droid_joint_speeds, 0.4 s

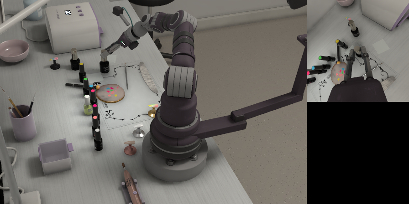R joints 27 72 38 64 -12 34 -65, 416 78 85, 39 62 -68, 83 -56 -3, 17. Camera -694 312 831, 72 -26 -65, -32 -95 3

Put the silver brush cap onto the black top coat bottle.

[-0.01, 0.06, -0.02, -0.03, -0.01, -0.02, -0.03, 1.00]
